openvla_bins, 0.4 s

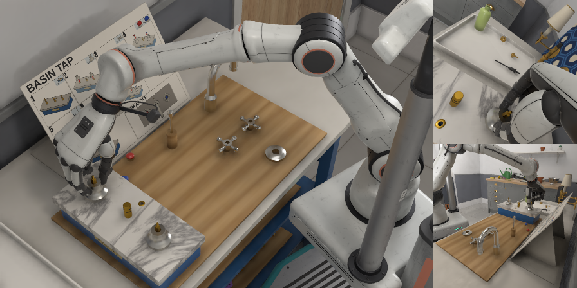R -279 91 1552, 0 67 74, -71 52 -47, 11, tips 20 42 177, 23 86 178, 9 63 98, -14 59 88, -31 57 80. Camera 1352, 1 -66 -75

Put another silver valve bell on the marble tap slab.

128 128 128 128 128 128 34 121 118 130 132 137 130 128 128 128 128 128 128 128 128 128
